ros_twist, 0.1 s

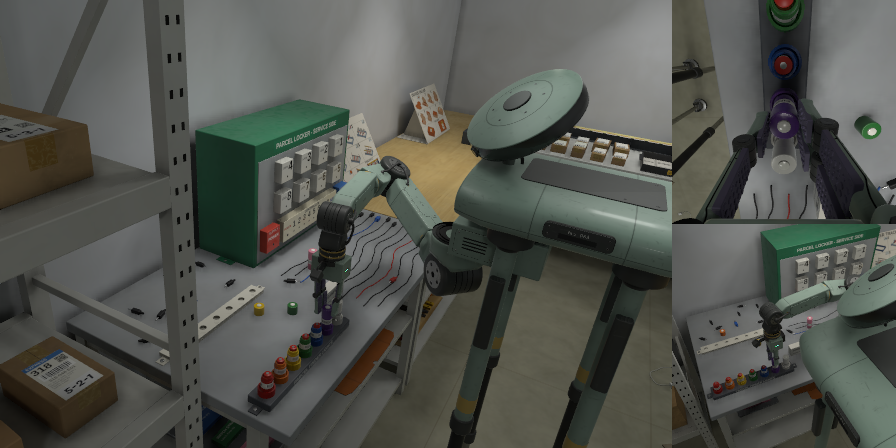R 481 158 96, -1 0 -100, 100 0 -1, 27. Base. Camera -9 1142 857, 40 -81 -43, -88 -48 8

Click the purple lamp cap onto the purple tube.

twist: {linear: {x: 0.000, y: 0.000, z: -0.042}, angular: {x: 0.00, y: 0.00, z: 0.00}}
gripper: {position: 0.019}
cmd_vel: {linear: {x: 0.000, y: 0.000}, angular: {z: 0.00}}
